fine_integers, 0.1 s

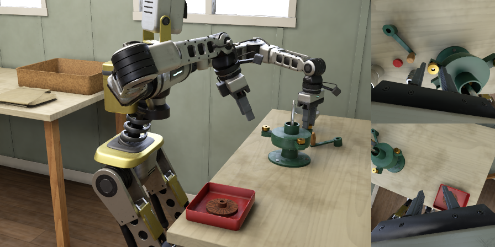R 379 -141 1064, 36 21 -91, 50 -86 0, 46. L 514 276 917, 0 0 -100, -36 -93 0, 37. Base. Camera 637 -1287 1425, -34 88 -32, 93 36 0
37866,-14138,106360,-28571,-7731,-6338,4576,51374,27582,91653,-30895,5690,20,3652,0,0,0

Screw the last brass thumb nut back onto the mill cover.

37848,-14146,106338,-28569,-7729,-6340,4576,51382,27573,91675,-31151,4066,20,4152,-7,-1,1
